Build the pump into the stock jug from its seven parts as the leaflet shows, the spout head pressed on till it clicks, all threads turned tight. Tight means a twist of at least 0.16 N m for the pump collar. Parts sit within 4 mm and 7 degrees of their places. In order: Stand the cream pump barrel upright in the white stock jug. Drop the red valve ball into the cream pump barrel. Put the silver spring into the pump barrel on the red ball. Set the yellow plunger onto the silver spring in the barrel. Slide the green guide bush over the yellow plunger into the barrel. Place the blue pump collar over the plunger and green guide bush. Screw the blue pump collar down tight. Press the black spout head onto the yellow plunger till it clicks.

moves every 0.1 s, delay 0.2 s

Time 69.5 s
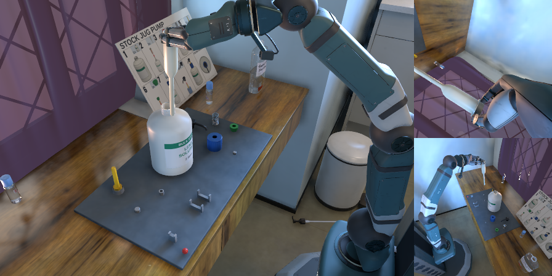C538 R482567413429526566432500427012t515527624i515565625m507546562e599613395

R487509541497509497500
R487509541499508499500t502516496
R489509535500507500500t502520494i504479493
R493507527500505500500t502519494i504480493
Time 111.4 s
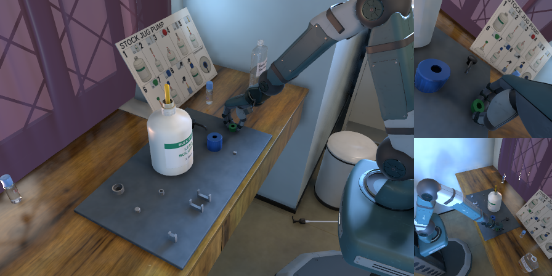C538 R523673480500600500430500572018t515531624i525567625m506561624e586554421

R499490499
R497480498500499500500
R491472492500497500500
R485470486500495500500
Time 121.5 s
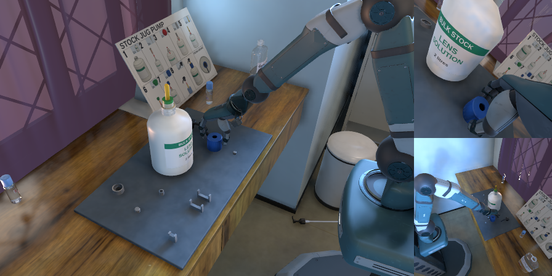C538 R506668457500600500416500554046t515516624i524578625m506578625e584552412

Ri500495500m500496500
Rt500499500i499500500m501500500
Rt501509499i499496500m500496499
Rt501519496i499492498m500492497
Rt502527493i499487497m499488496
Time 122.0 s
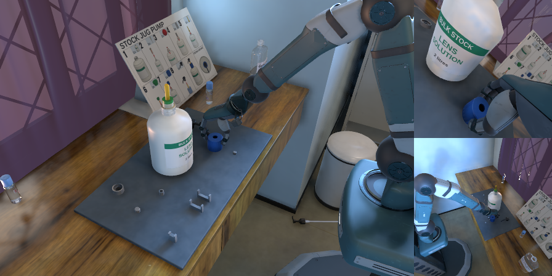C538 R506668457500600500416500554043t515517624i523575625m506575625e584552412

Rt502525494
Rt502525494i499486498m500488497
hold
Rm500488497
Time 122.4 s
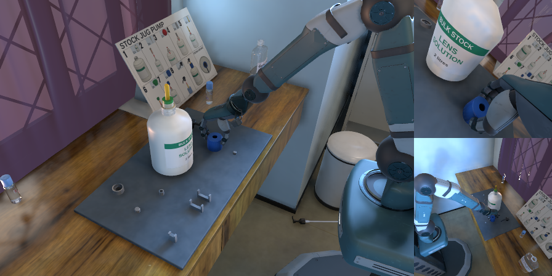C538 R506668457500600500416500554039t515520624i524574625m506574624e584552412

Rt502526493
R500498500
R499489499
R498477499
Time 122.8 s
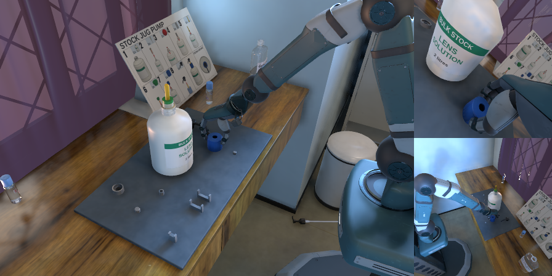C538 R506668457500600500416500554039t515520624i524574626m506574625e584552412

R494466497500499500500
R489459495500498500500
R485454494500497500500
R484451493500497500500
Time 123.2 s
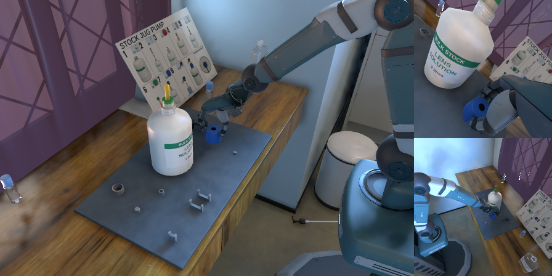C538 R504656456500600500415500553039t515520624i524574626m506574625e590549408

R483450492500496500500
R482450491500496500500
R481450491500496500500
R481450491500497500500
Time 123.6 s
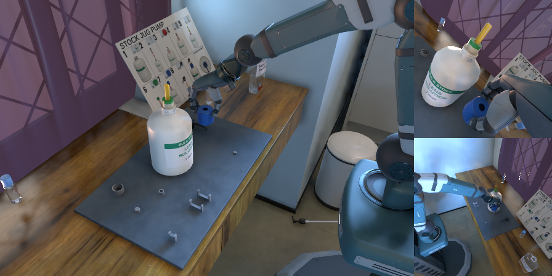C538 R497635453500600500412499548039t515520624i524574626m506574625e595548403

R481451490499497500500
R480452489500496500500
R479453488500496500500
R478454486500496500500
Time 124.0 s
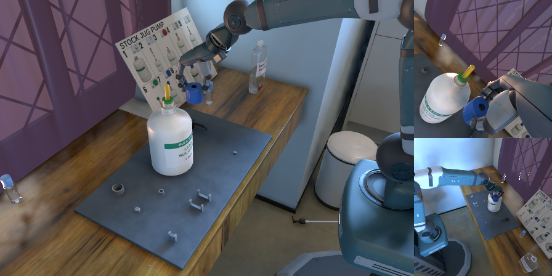C538 R489615450500600500410500544039t515520624i524574626m506574625e595547402

R476460484500495500500
R475469481500495500500
R476485480500495500500
R480498481500496500500
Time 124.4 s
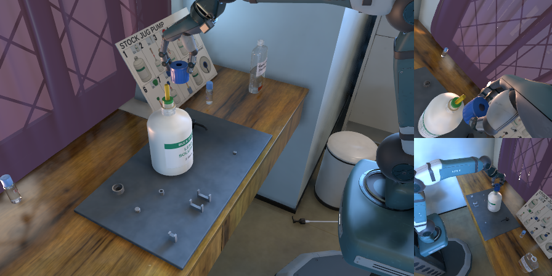C538 R480598444500600500407500537039t515520624i524574626m506574625e590549403

R488503488500497501500
hold
hold
hold
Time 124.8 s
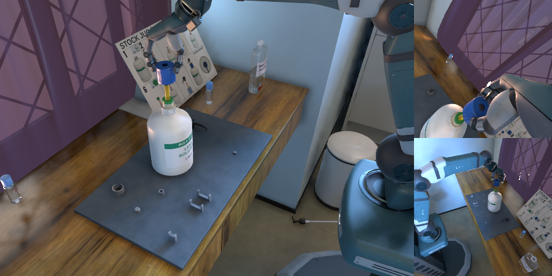C538 R474598439500600500406500533039t515520624i524574626m506574625e586550403

R499508499
R499517498
R500523498
R500524499
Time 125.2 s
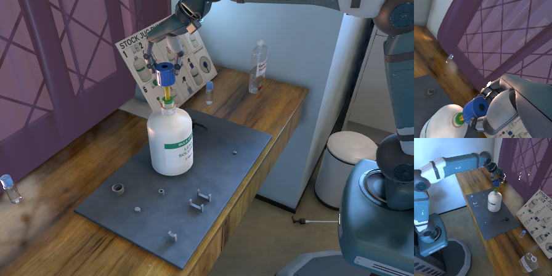C538 R474601438499600500406499533039t515520624i524574626m506574625e586550403

R500520500
R500515500
R500513500
R501513500
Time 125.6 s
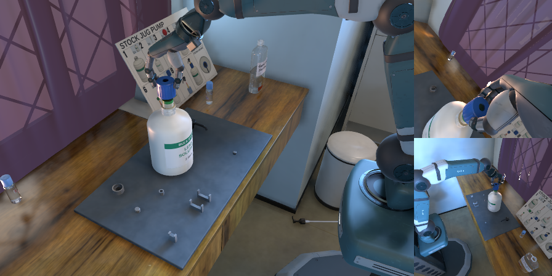C538 R474609438499600500406499533039t515520624i524574626m506574625e586550403

R500515500
R500516500t502525494i498486497
R500515500
R500511500
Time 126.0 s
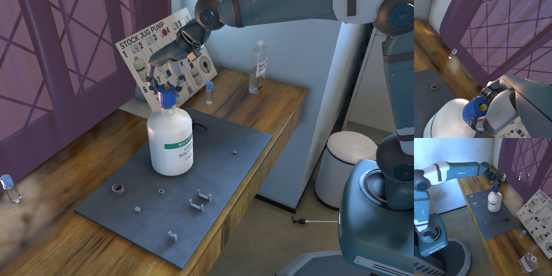C538 R474616438499600500406499533039t515520624i524574626m506574625e585550403

R500506500
hold
hold
R500501499
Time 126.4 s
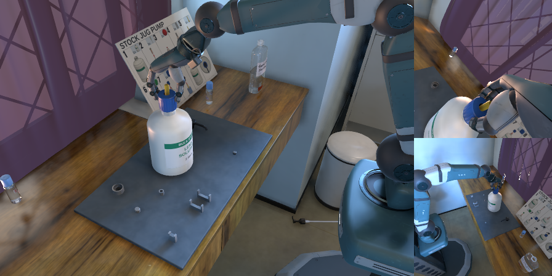C538 R474618438499600500406499533039t514520624i524573626m506574625e585550403

hold
R500501499499501500500
R500501500496506501500
R501501500491512503500
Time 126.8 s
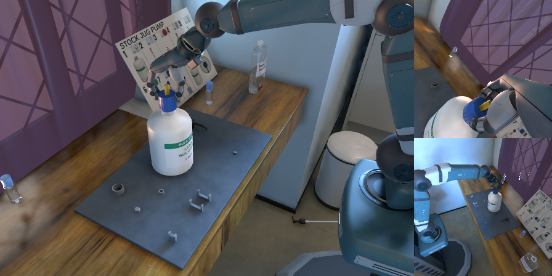C538 R474618439499600500406499534039t514520624i524573626m506574625e585550403

R501501501487519506500t505526494
R502502502485523508500
R503502502484524510500
R503502501485523511500
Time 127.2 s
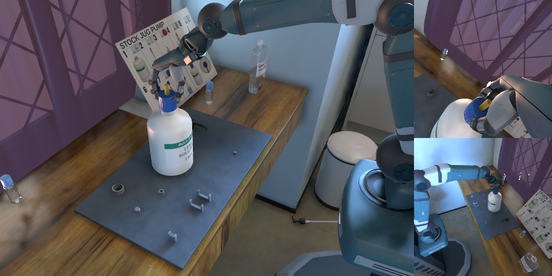C538 R474618439489598485417499555039t513520624i524573626m506574625e587550403

R503502500487519511500
R502502499490514509500
R501502499494508506500
hold
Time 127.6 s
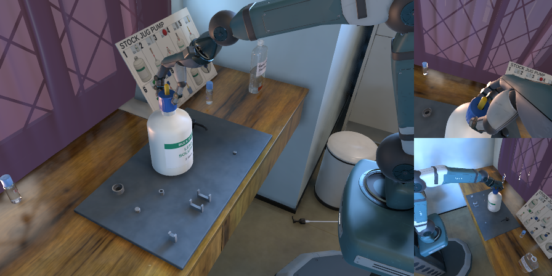C538 R474618439470592474434500575039t515520624i524574626m506574624e591548402

hold
Rt503519495i498489497m501491498
Rt501507499i499496499m500497500
Rt500499500i500501500m500501500
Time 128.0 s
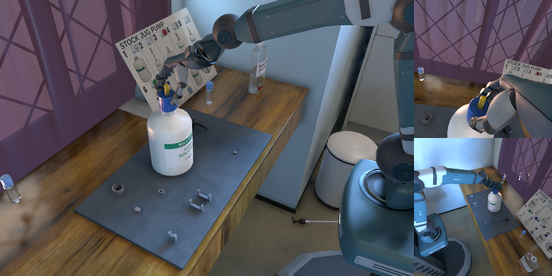C538 R475619439467591473436500577039t515520624i524574626m506574624e592548402

Rt500497500i500503500m500503500
Rt500495500i500505500m500504500
R500500499500500500500t500489500i500510500m500511501
Rt500491500i499508500m500512501
Rt500495500i499504500m501506501
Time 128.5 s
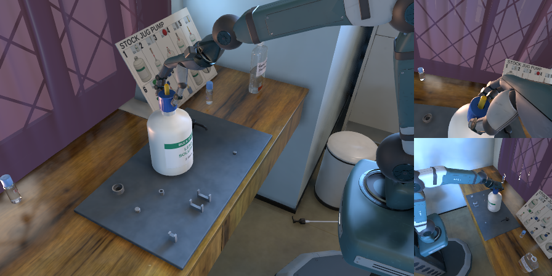C538 R474619439467591473436500577047t515516624i524578626m506578624e592548402

Rm501499500
hold
R500500500501498498500t500497500i500503500m500501500
R499499499509487490500
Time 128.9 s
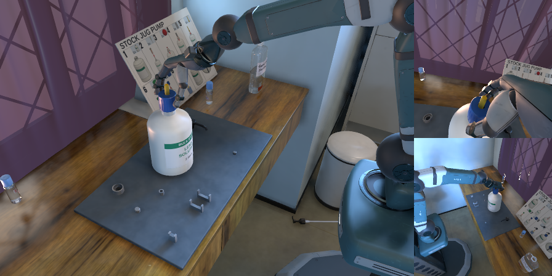C538 R474619439467591473436500577061t515509624i524584626m507586625e592548402

R497498498515473480500t500497500m500503500
R495500497515464470500
R494502497511461464500
R492504497506458462500
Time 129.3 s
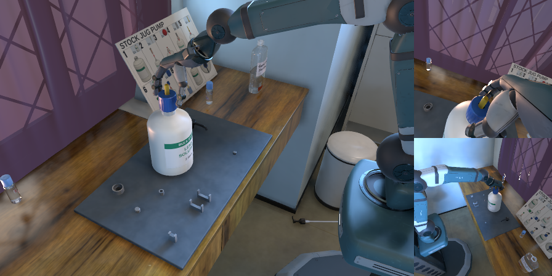C538 R475618438492598481420505559066t515506624i524587626m506587625e583551405

R492504497502456464500
R492504496500453469500
R495504495499449476500
R499503495499446486500
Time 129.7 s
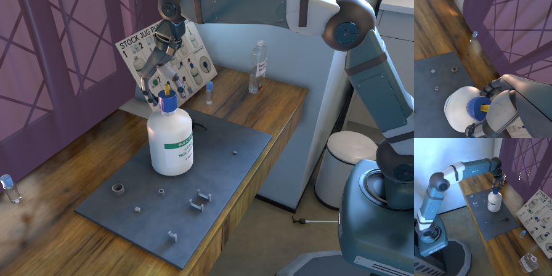C538 R474619438547588501412547507066t515506624i524587626m507588625e556569412

R503501495500444495500
R505499495500444499500
R505499496500443500500
R505501497500442500500
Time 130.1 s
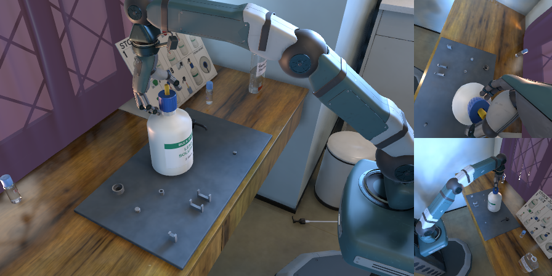C538 R474620438545580540440560447066t515506624i524587626m507588625e551574411

R506500498500443500500
R507500500500443500500
R506500501500443500500t500501500i500501500
R506500502500443500500t500505500i500499500m500498500
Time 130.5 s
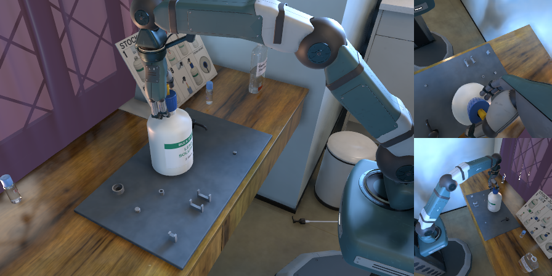C538 R474620437501580560497560420066t515506624i524587626m507588625e558566407

R505500503500444499500t500503500i500497500m500497500
R504501504500447499500t500508500m500496500
R503501505500454500500t500504500m500496500
R502500503500471500500t500499500i500496500m500495500
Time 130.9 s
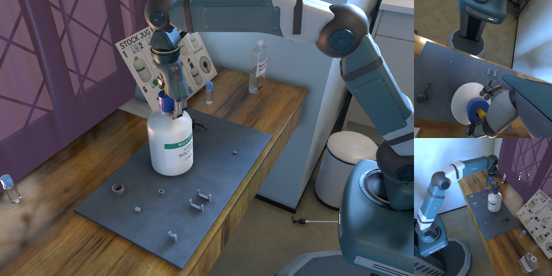C538 R475620438458580543556560443062t515509624i524586626m507586625e565561407

Rt500498500m500495500
Ri500496500
Rt500502500i500500499m500499500
Rt500507499i500498499m500497499
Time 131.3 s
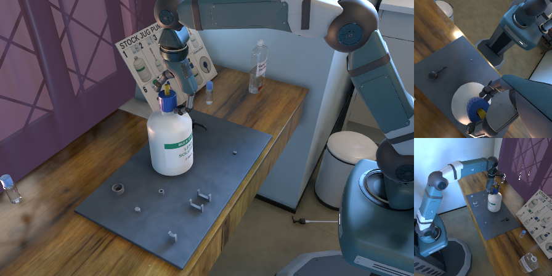C538 R475620438446580526572560466057t515509625i524582626m507581626e567560407

Rt500508499
Rt500508500i500496500m500496499
Rt500509500i500495500m500495499
Rt500510499m500494499
Rt500511499i499495500
R500500500500502500500t500513499i499494500m500493499
R499500499500511500500t500514499
R498500498500523500500t501515499m500492499
